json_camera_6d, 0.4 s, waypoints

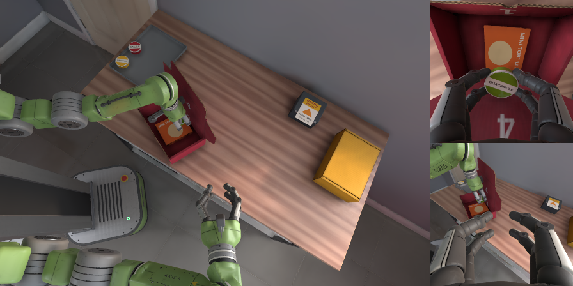R 10 135 620, -4 -68 73, 100 -6 -1, 28, tips 18 -22 146, 18 22 147, -18 22 147, -18 -22 147. L -142 -97 900, 4 23 97, -56 -80 21, 36, tips 19 26 146, 18 -26 146, -18 -28 146, -18 29 146. Base. Camera 947, 7 -31 -95
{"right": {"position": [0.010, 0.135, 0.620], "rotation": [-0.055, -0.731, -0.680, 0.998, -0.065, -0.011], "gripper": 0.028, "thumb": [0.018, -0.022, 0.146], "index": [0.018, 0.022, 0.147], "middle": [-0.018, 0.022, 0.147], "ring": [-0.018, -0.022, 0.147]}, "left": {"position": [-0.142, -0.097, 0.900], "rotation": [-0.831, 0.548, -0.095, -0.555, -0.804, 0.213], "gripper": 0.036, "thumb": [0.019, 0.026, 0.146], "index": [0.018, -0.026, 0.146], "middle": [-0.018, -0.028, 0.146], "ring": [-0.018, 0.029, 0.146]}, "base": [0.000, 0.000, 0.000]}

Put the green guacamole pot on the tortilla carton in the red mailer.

{"right": {"position": [0.010, 0.134, 0.620], "rotation": [-0.055, -0.731, -0.680, 0.998, -0.066, -0.011], "gripper": 0.028, "thumb": [0.018, -0.022, 0.147], "index": [0.018, 0.022, 0.147], "middle": [-0.018, 0.022, 0.147], "ring": [-0.018, -0.022, 0.147]}, "left": {"position": [-0.128, -0.054, 0.954], "rotation": [-0.831, 0.548, -0.092, -0.554, -0.803, 0.220], "gripper": 0.021, "thumb": [0.019, 0.016, 0.144], "index": [0.018, -0.013, 0.143], "middle": [-0.018, -0.016, 0.143], "ring": [-0.018, 0.017, 0.143]}, "base": [0.000, 0.000, 0.000]}
